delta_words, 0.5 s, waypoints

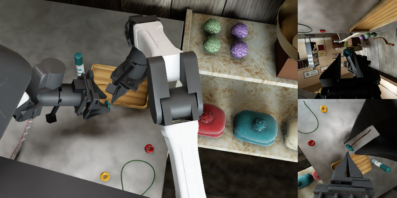R -42 864 541, -29 95 -13, -80 -17 57, 0. L -68 863 525, 89 37 27, -27 -3 96, 41. Camera 983, 5 84 53, 100 -6 0

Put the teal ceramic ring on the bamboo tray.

R right 8 down 3 away 2 tipaway 0 L left 11 up 4 near 6 tipaway 0
